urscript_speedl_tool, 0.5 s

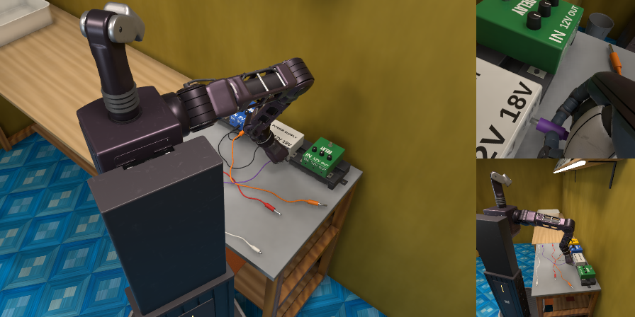R 152 1083 1017, 10 89 45, 73 24 -64, 1, tips 15 29 90, 15 47 92, 5 38 53, -9 36 48, -18 35 43. Base. Camera 1136, 0 73 68, 100 0 0

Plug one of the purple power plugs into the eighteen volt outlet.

speedl(in_tool([0.014, -0.005, 0.005, 0.00, 0.00, 0.03]), a=5)
rq_move(255)
set_thumb([0.002, 0.014, -0.013])
set_index([0.005, -0.014, -0.015])
set_middle([0.000, 0.000, 0.000])
set_ring([0.000, 0.002, -0.002])
set_little([0.000, 0.000, 0.000])
set_base([0.000, 0.000, 0.000])
